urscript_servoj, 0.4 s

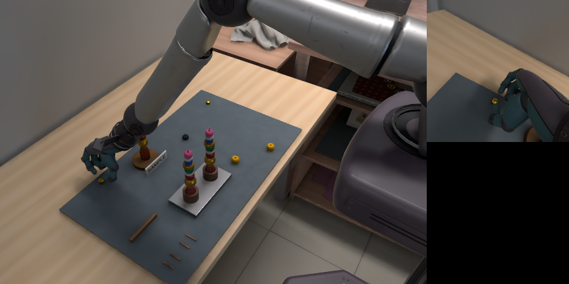R joints -14 80 6 67 -15 -6 28, 682 237 790, -3 26 -97, 100 9 0, 12, tips 17 28 106, 18 66 107, 6 43 74, -10 40 66, -21 39 59. Torso joints 801. Base. Camera 60 566 1512, 45 -58 -68, -79 -61 -1
servoj([-0.2364, 1.3911, 0.1045, 1.1692, -0.2645, -0.0971, 0.4895])
rq_move(223)
set_thumb([0.017, 0.028, 0.106])
set_index([0.018, 0.066, 0.107])
set_middle([0.006, 0.043, 0.074])
set_ring([-0.010, 0.040, 0.066])
set_little([-0.021, 0.039, 0.059])
set_torso([0.801])
set_base([0.000, 0.000, 0.0000])

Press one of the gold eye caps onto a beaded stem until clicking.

servoj([-0.2376, 1.4497, 0.1070, 1.1131, -0.2659, -0.0985, 0.4860])
rq_move(231)
set_thumb([0.017, 0.030, 0.106])
set_index([0.018, 0.064, 0.107])
set_middle([0.006, 0.043, 0.075])
set_base([0.000, 0.000, 0.0001])
